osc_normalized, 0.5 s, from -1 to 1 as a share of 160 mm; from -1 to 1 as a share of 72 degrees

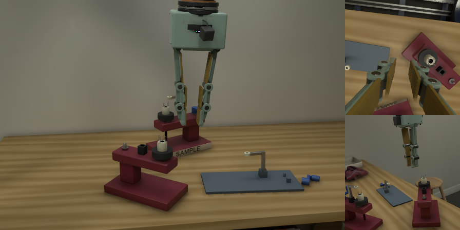R 680 304 219, -4 1 -100, -100 3 4, 29. Camera 522 -557 510, 12 94 -32, 99 -13 0

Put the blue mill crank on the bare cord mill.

[0.375, 0.024, -0.064, 0.036, 0.007, 0.564, 0.67]
